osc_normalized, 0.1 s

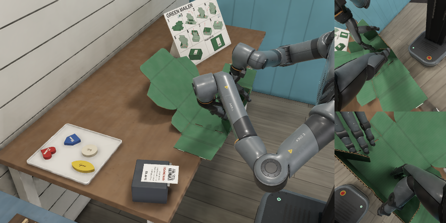R 424 -45 827, -48 -5 -88, 87 8 -48, 96, tips 18 -9 122, 29 106 123, 6 108 124, -18 107 121. L 463 188 845, 4 25 -97, 14 96 25, 27, tips 58 -103 74, 33 -139 101, 6 -154 101, -22 -145 97. Base. Camera 220 1181 1682, 31 -74 -60, -92 -39 1

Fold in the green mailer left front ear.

[0.000, 0.000, 0.000, 0.000, 0.000, 0.000, -1.00, 0.000, 0.000, 0.000, 0.000, 0.000, 0.000, 0.000, -0.007, 0.004, 0.000, 0.000, 0.000, -0.014, -0.039, 0.009, 0.045, -0.008, -0.059, 0.44, 0.000, 0.000, 0.000, 0.000, 0.000, 0.000, 0.000, 0.000, 0.000, 0.000, 0.000, 0.000, 0.000, 0.000, 0.000]
